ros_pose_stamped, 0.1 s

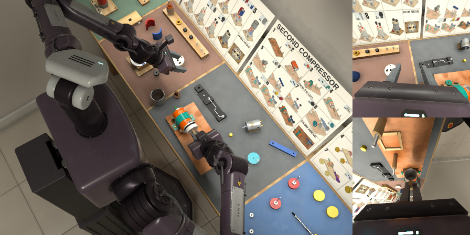R 338 2 118, 0 71 -71, -100 -4 -3, 7. L 431 276 145, 63 -11 -77, -18 -98 0, 55. Base. Camera 99 -461 1516, 14 37 -92, 87 -49 -7
right_pose: {position: {x: 0.3381, y: 0.0022, z: 0.1175}, orientation: {x: -0.670, y: 0.636, z: 0.265, w: 0.277}}
right_gripper: {position: 0.0071}
left_pose: {position: {x: 0.4308, y: 0.2763, z: 0.1450}, orientation: {x: 0.937, y: -0.084, z: 0.339, w: 0.030}}
left_gripper: {position: 0.0549}
base: {forward: 0.0000, left: 0.0000, turn_left: 0.000}

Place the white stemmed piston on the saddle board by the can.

right_pose: {position: {x: 0.3383, y: 0.0011, z: 0.0770}, orientation: {x: -0.658, y: 0.648, z: 0.271, w: 0.272}}
right_gripper: {position: 0.0000}
left_pose: {position: {x: 0.4307, y: 0.2762, z: 0.1451}, orientation: {x: 0.937, y: -0.084, z: 0.339, w: 0.030}}
base: {forward: 0.0000, left: -0.0001, turn_left: 0.000}
